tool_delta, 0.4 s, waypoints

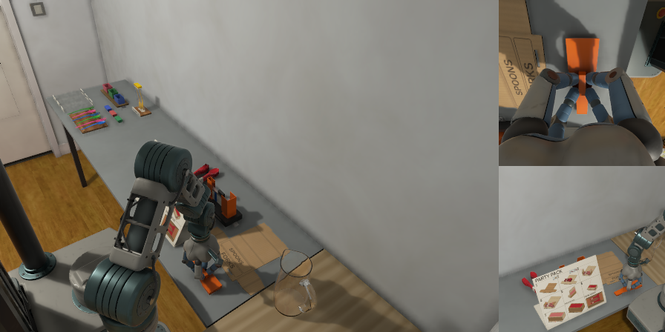R -118 982 740, 0 100 0, -99 0 11, 21, tips 0 -19 158, 21 0 158, 0 21 158, -19 0 158. Base. Camera 1012, 2 60 80, 100 -4 0

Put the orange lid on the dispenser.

R493496460500500500482t500513493i480500490m500482489r517500489
